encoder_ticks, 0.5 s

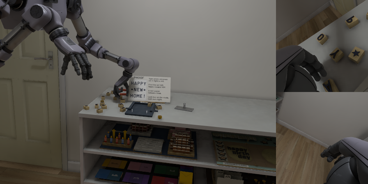R joints 12 36 131 -147 99 -157, 430 -247 345, 0 0 -100, 100 0 0, 96, tips 15 -12 123, 26 105 124, 5 106 125, -16 106 122, -40 102 103. L joints -17 42 94 51 -98 -155, 230 511 50, 21 9 -97, 90 37 23, 39, tips 15 -19 125, 23 -74 125, 5 -74 126, -11 -40 66, -27 -37 59. Torso joints 783. Base. Camera 1063 -1073 558, -40 88 -26, 90 42 4
2184,2459,3539,373,3175,263,96,15,-12,123,26,105,124,5,106,125,-16,106,122,-40,102,103,1854,2522,3119,2625,937,280,39,15,-19,125,23,-74,125,5,-74,126,-11,-40,66,-27,-37,59,783,0,0,2048

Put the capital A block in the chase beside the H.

2184,2459,3539,373,3175,263,96,15,-12,123,26,105,124,5,106,125,-16,106,122,-40,102,103,1860,2512,3108,2615,937,275,39,15,-19,125,23,-74,126,5,-74,126,-11,-40,65,-27,-37,59,783,0,0,2048
